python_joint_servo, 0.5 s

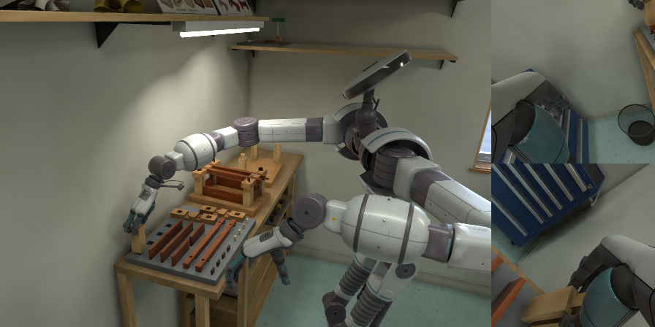R joints 100 18 -95 63 89 -40 -33, 926 45 147, 33 -11 -94, 33 94 0, 33, tips 21 32 153, 30 84 155, 6 85 154. L joints 105 104 -88 131 72 -58 32, 480 497 267, 0 0 -100, -100 0 0, 119, tips 22 14 152, 30 -130 154, 6 -130 154. Torso joints 529. Base. Camera 547 1305 920, -3 -93 -37, -100 2 2
right.servo_j([1.739, 0.320, -1.657, 1.095, 1.557, -0.696, -0.577])
right.gripper.move(0.033)
right.move_thumb(0.021, 0.032, 0.153)
right.move_index(0.030, 0.084, 0.155)
right.move_middle(0.006, 0.085, 0.154)
left.servo_j([1.832, 1.821, -1.542, 2.287, 1.260, -1.015, 0.558])
left.gripper.move(0.119)
left.move_thumb(0.022, 0.014, 0.152)
left.move_index(0.030, -0.130, 0.154)
left.move_middle(0.006, -0.130, 0.154)
torso.move(0.529)
base.move(0.000, 0.000, 0.000)

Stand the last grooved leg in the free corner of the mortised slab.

right.servo_j([1.756, 0.324, -1.641, 1.103, 1.561, -0.726, -0.573])
right.gripper.move(0.018)
right.move_thumb(0.022, 0.041, 0.151)
right.move_index(0.030, 0.076, 0.153)
right.move_middle(0.006, 0.083, 0.154)
left.servo_j([1.831, 1.820, -1.544, 2.286, 1.259, -1.014, 0.558])
